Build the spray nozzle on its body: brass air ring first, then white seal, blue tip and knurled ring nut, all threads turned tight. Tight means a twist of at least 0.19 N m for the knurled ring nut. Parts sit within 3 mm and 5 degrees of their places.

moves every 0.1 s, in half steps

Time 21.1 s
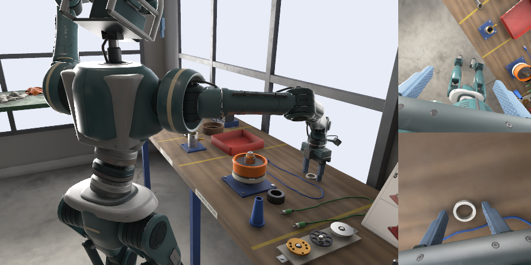C520 R611640505501600499541499409062e570552452 L447510562500600501592500460110e384480529

hold
hold
hold
hold
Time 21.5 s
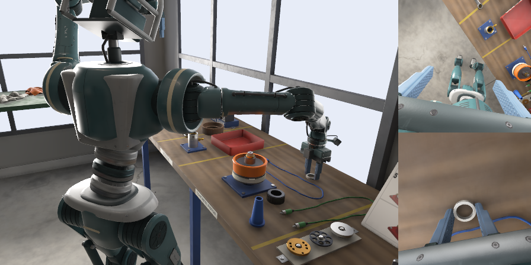C520 R611640505501600499541498409039e570552453 L447510562500600501592500460110e384480529

hold
R500496500
R500476500500500500496
R500452500
R500428500
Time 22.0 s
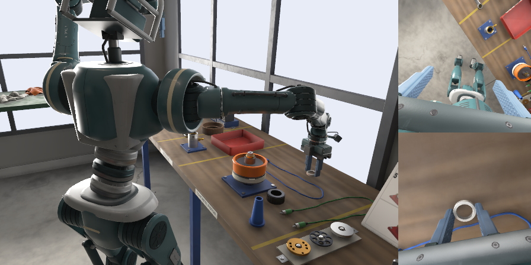C520 R611636505501600499541498409039e570550451 L447510562500600501592500460110e384480529

R500414500
R500422500
R500442500
R501468498
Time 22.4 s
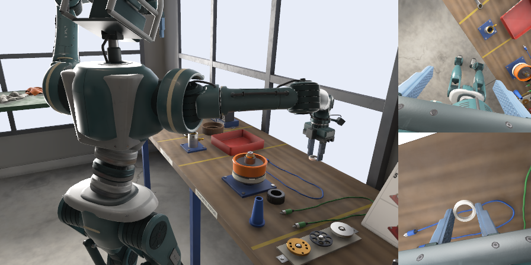C520 R611618505501600499541498409039e570545446 L447510562500600501592500460110e384480529

hold
R500500500
hold
hold
B500503497
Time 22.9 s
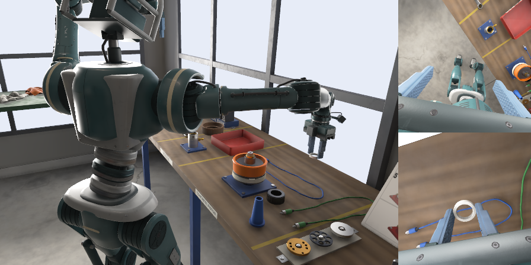C520 R611617505501600499541498409039e570545445 L447510562500600501591500460110e384480529

B500509491
B500515485
R497498501 B500521480
B500526476
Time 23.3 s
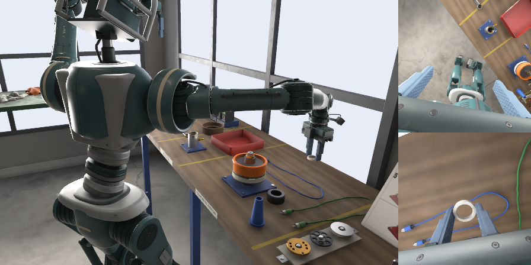C520 R607617500501600499537498407039e564545442 L446510564500600501590500456110e382480533

B500530471
B500532469
B501534467
B501535466
